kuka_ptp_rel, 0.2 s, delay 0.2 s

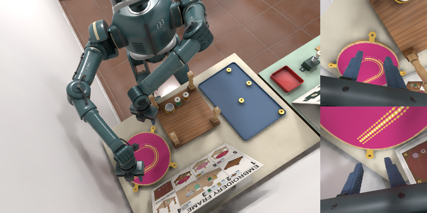R joints 104 23 -124 56 -81 63 46, 675 -263 98, 33 -17 -93, 25 97 -9, 42. L joints 117 -9 -113 73 -61 68 37, 453 -129 151, 11 -8 -99, 60 80 1, 42. Torso joints 324. Base. Camera 785 -4 982, -42 -6 -91, 27 95 -18

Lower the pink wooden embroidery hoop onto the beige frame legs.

R: PTP_REL {A1 -3.26, A2 -1.73, A3 0.00, A4 -4.98, A5 -0.21, A6 -1.57, A7 0.91}
L: PTP_REL {A1 -4.00, A2 -2.10, A3 -1.93, A4 -3.21, A5 -0.18, A6 -0.11, A7 0.61}
